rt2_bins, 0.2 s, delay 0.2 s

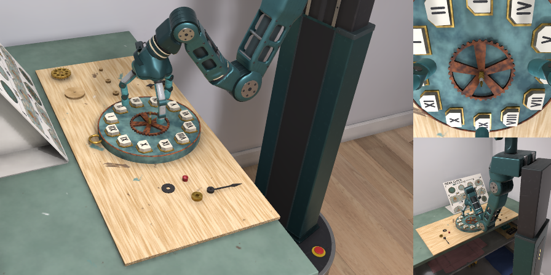R 425 -141 95, 0 0 -100, -64 77 0, 113, tips 0 -65 153, 56 32 152, -56 32 152. Base. Camera 1219 749 889, -61 -53 -60, -70 71 9

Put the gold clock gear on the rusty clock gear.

0 129 102 132 128 128 114 109 128 130 128 123 125 128 132 125 128 128 128 128
